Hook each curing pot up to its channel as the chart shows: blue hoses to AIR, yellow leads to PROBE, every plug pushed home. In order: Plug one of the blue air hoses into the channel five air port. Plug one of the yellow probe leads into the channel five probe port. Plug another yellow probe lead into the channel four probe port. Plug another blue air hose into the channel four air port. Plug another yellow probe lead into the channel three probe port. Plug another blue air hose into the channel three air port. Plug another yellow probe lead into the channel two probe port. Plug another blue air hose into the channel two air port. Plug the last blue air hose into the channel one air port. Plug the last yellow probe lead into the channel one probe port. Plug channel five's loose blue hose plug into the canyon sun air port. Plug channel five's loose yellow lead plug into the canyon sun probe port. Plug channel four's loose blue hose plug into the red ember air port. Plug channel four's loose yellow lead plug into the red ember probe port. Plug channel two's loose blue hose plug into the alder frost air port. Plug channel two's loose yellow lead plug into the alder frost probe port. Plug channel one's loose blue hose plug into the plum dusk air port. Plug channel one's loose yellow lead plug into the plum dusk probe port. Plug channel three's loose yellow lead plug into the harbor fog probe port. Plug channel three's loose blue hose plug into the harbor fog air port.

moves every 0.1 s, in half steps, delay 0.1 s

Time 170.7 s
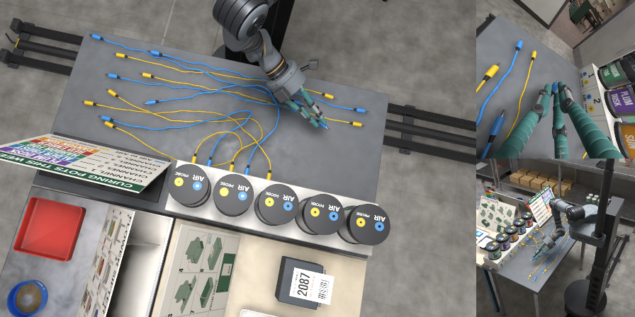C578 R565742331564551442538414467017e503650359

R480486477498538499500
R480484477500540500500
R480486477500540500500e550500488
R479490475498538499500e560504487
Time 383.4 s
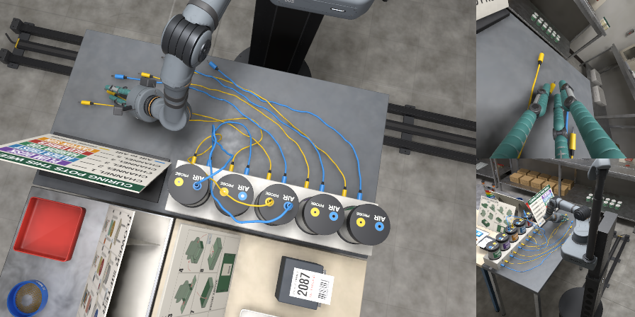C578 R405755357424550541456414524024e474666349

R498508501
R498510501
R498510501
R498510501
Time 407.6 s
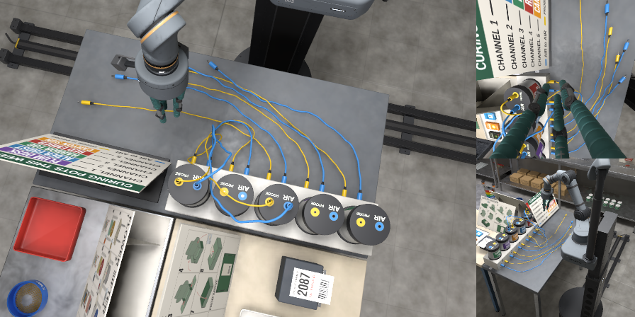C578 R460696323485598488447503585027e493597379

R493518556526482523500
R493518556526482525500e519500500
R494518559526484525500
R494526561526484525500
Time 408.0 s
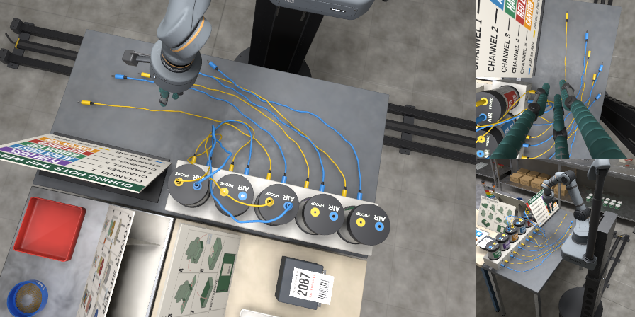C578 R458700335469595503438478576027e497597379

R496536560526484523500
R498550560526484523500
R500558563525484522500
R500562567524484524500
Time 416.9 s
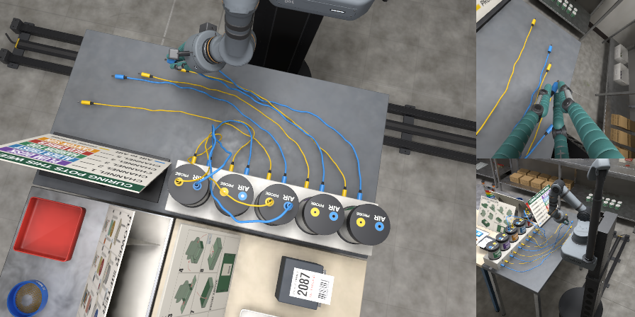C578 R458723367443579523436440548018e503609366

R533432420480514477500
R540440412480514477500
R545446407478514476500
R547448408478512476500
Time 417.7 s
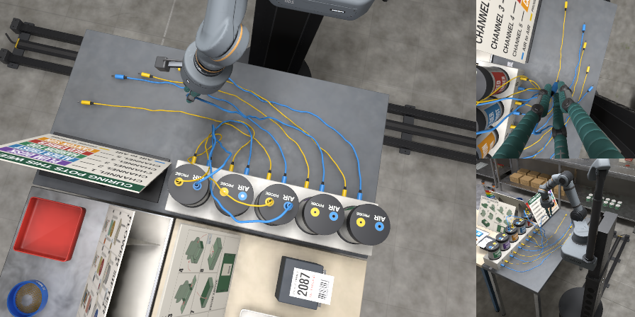C578 R476698330477597502435483574018e505594376

R555458423475512473500
R557462430475514473500
R560466435475514473500
R560468435475514473500
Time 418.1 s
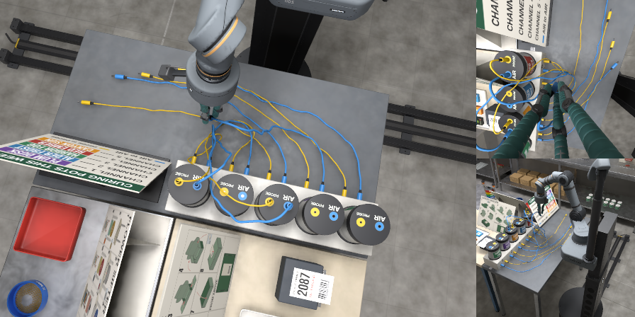C578 R488689314495599486441509581018e505593377

R560472435475514473500
R555480431475514473500
R547488422476514476500
R536502411478512476500
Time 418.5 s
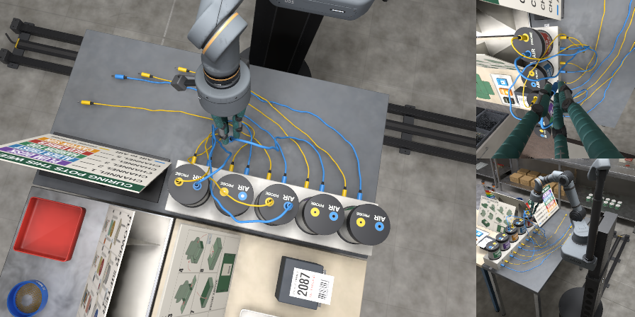C578 R500684299510594468454533582018e505594376

R528516402481510480500
R519528405484508485500
R513536416485508487500
R509542438488506490500
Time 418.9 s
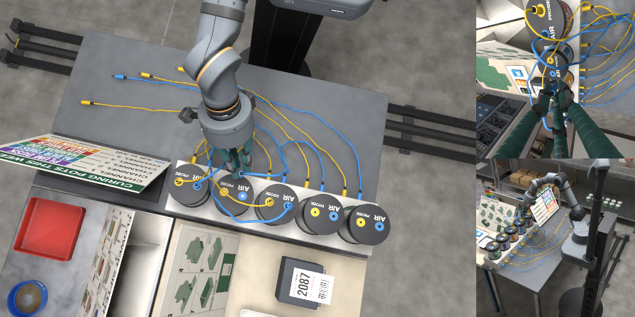C578 R504689280519588457464547581018e503601364

R504542459493504496500
R500536479496502499500
R500526492
R501514498
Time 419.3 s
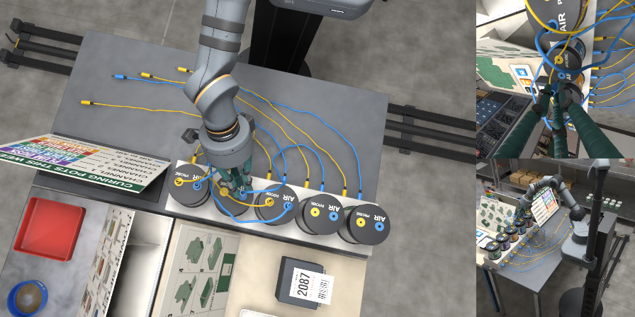C578 R505697274520587454466550580018e502605358

hold
hold
hold
hold
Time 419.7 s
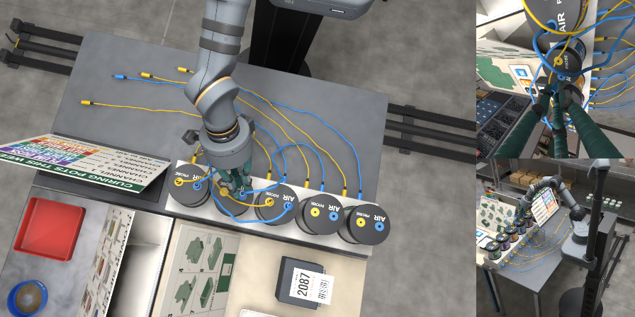C578 R505697274520587454466550580018e502605358

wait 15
R502510501501500498500
R504522501501500496500
R502520499
R501514498
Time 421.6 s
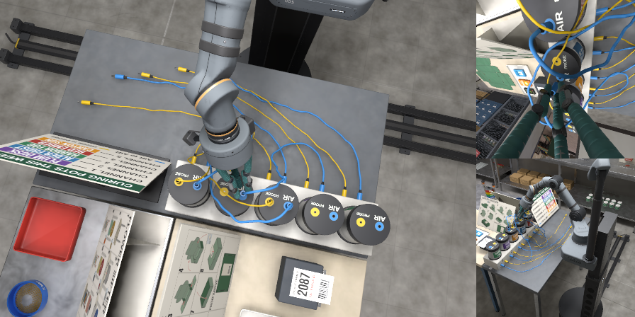C578 R505700274521587455467550580018e501607357

R500508500
R499508502
R499508502
R500508500
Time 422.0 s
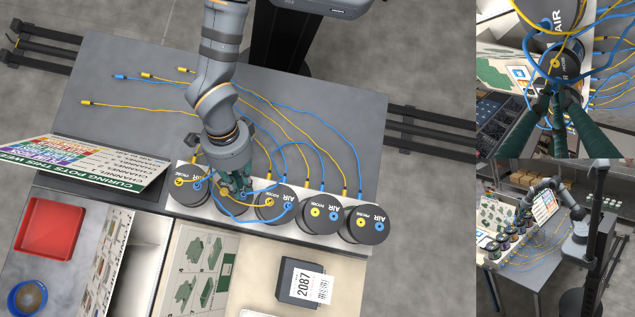C578 R505702274521586454467550580018e501608356

R500506500
R502506501
R502506501
hold
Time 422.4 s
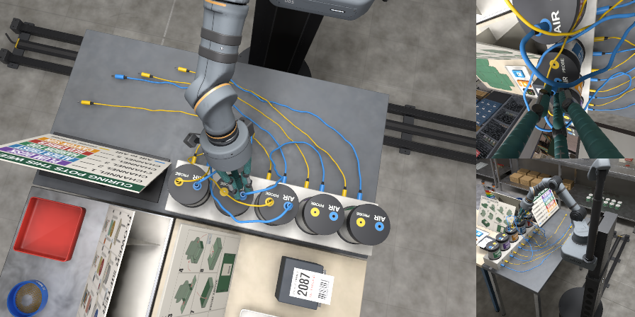C578 R505703274521586454467551580018e501608356

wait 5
R502512501
R502520501
R502522501
R501520502
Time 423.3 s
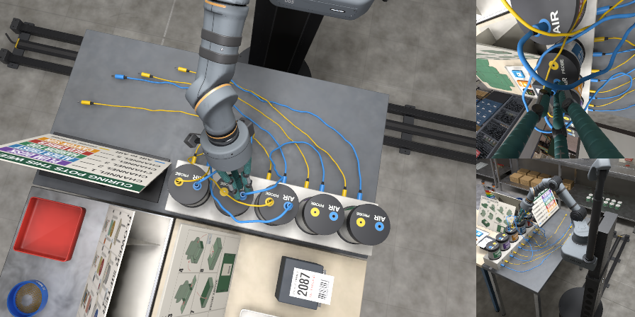C578 R505704274521586453467551579018e500609356

R502522501502500499500
R504522501
R504522501
hold
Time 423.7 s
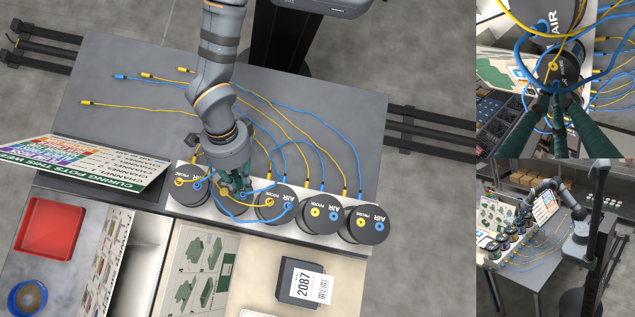C578 R505705274522585452467552579018e500609356

R504524501
R504518501
R503520503
R503522503
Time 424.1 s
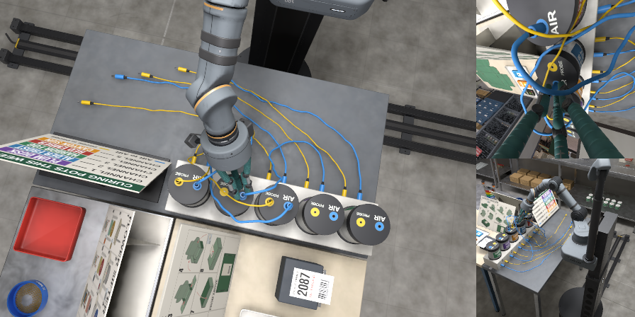C578 R505706274521585452467552579018e500610356

hold
hold
hold
hold
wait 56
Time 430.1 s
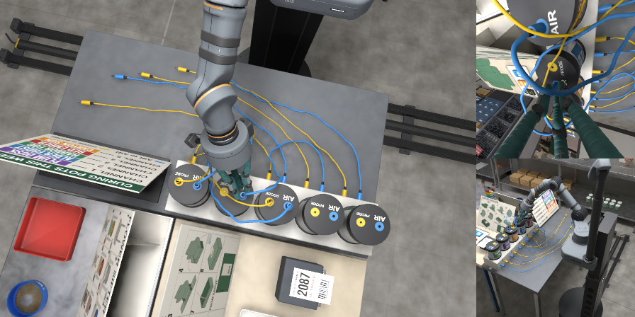C578 R505706274521585452467553578018e500610356

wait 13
R501514502
R499506502506500500510
R499502502
R499498502502500501510
R499492504
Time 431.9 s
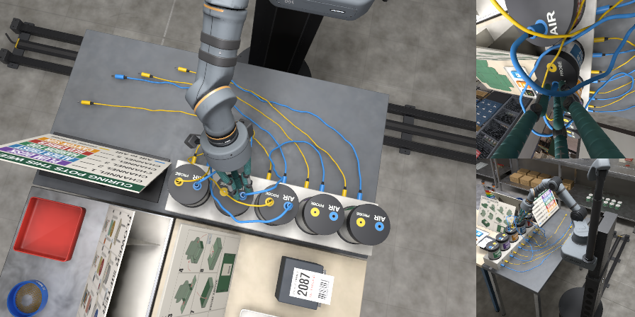C578 R505706274522586454467551580028e500610356

R496486511
R492472520
R487456529
R481446542502498501500
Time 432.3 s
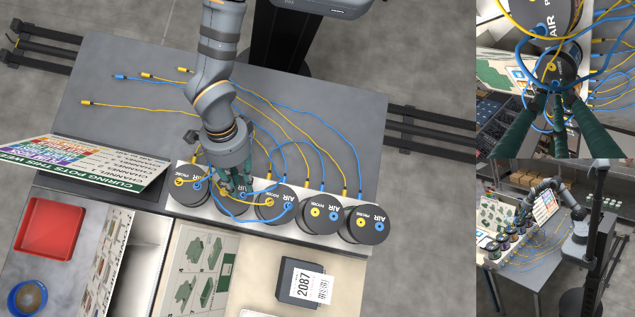C578 R504701277521586454467551580029e500605361

R474444551505496504495
R467456555510494509500
R463476558514490515500
R459498559519488520500
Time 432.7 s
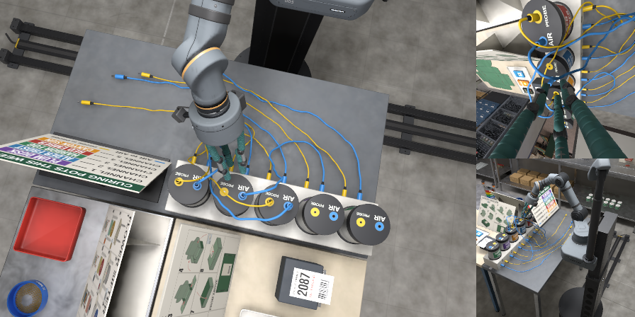C578 R498691288518589458462546580029e500599370

R454512561521486525500
R452518561523484528500
R452520563525484529500
R452518561525484529500
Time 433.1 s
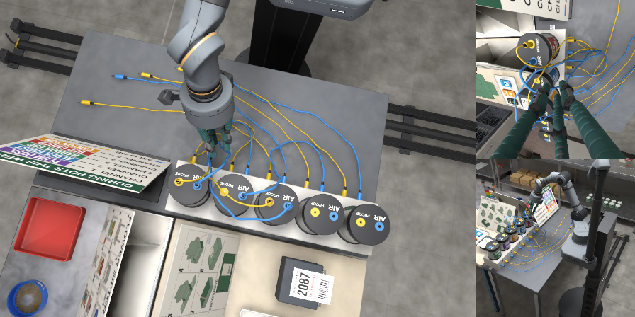C578 R488693301505596473447526581024e501597372

R452518561525484529500
R450518562525484529500
R450518562525484529500
R450518562523484528500
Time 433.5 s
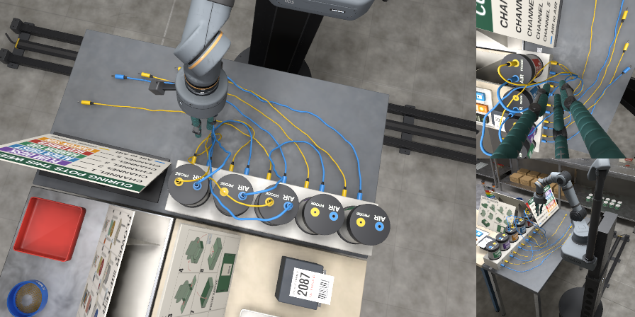C578 R478696314488599489435500576024e502596372

R452518561522482530500
R452522563524482530500
R453528563525484529500
R455542566523484528500
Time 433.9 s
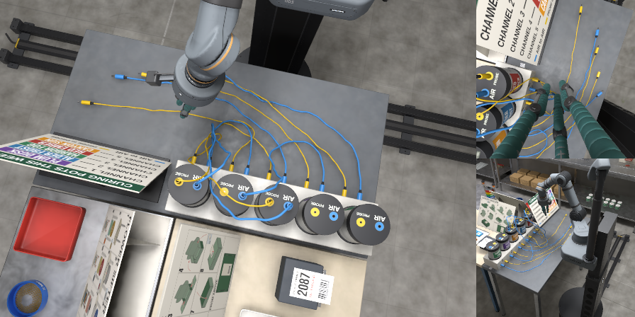C578 R468701328468595503428474565024e503596372

R455554566523484528500
R458564569523484528500e494540465
R458570569523484528500
R459572571523484528500
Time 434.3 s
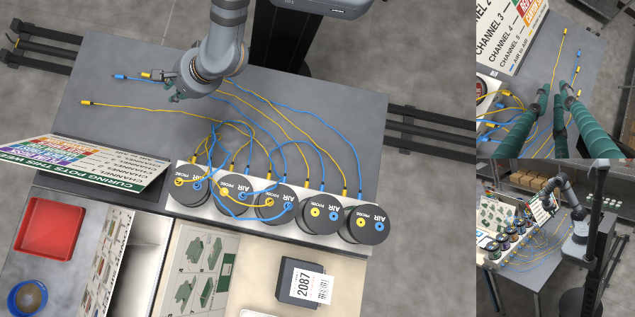C578 R458713342449585513430450550024e502604365

R460572569523484528500
R460572567523482528500
R460572567521482527500
R460572567521484527500
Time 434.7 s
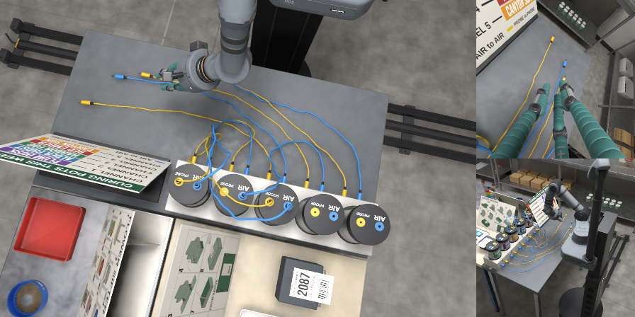C578 R449728357431570519437429532024e502622354

R463572566520484525500
R467572555516486522500
R470570543514490517500
R477564528510494509500
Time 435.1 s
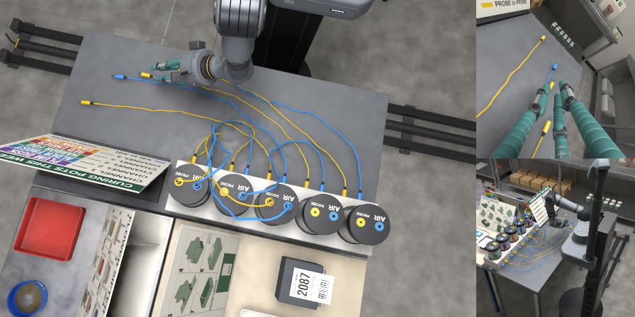C578 R442743370418554520448416515024e502648348

R482556518503496503500
R489540509
R493524504500500500500
R498512499e501510509
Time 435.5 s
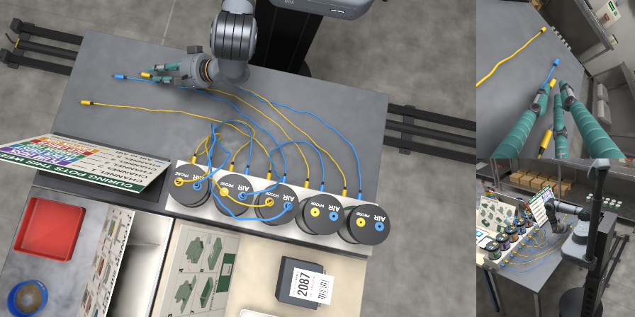C578 R438754373416550520451414512024e499659348

R501504498
hold
hold
hold
